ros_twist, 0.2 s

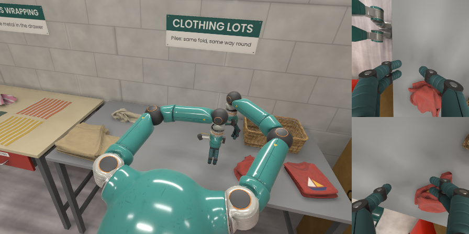R 601 -161 157, -1 -1 -100, 50 -87 0, 76, tips 0 -47 145, 12 46 147, -12 46 146. L 415 -113 150, 1 0 -100, 100 10 1, 34, tips 0 26 145, 12 -25 147, -12 -25 147. Base. Camera -356 -133 828, 82 23 -52, 29 -96 4

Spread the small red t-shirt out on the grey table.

right_twist: {linear: {x: 0.000, y: 0.000, z: 0.000}, angular: {x: 0.00, y: 0.00, z: 0.00}}
right_gripper: {position: 0.077}
right_thumb: {thumb_x: 0.000, thumb_y: 0.000, thumb_z: 0.000}
right_index: {index_x: 0.000, index_y: 0.000, index_z: 0.000}
right_middle: {middle_x: 0.000, middle_y: 0.000, middle_z: 0.000}
left_twist: {linear: {x: 0.000, y: 0.000, z: 0.000}, angular: {x: 0.00, y: 0.00, z: 0.00}}
left_gripper: {position: 0.035}
left_thumb: {thumb_x: 0.000, thumb_y: 0.000, thumb_z: 0.000}
left_index: {index_x: 0.000, index_y: 0.000, index_z: 0.000}
left_middle: {middle_x: 0.000, middle_y: 0.000, middle_z: 0.000}
cmd_vel: {linear: {x: 0.041, y: -0.140}, angular: {z: -0.01}}
